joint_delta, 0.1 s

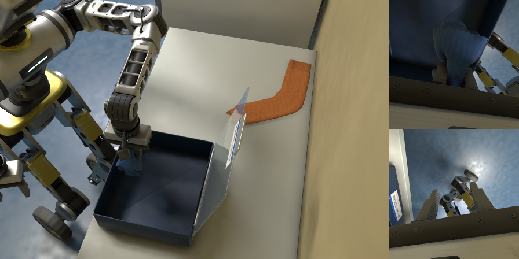R joints 141 80 -121 133 -71 98 97, 290 -300 994, 0 0 -100, -71 -71 0, 58. L joints 107 6 -99 76 -72 87 1, 460 -26 979, 0 0 -100, -92 -38 0, 21. Torso joints 356. Base. Camera 942 -427 1953, -33 47 -82, 82 57 0

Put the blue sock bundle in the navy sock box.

L496497498491497499491491 B500500500
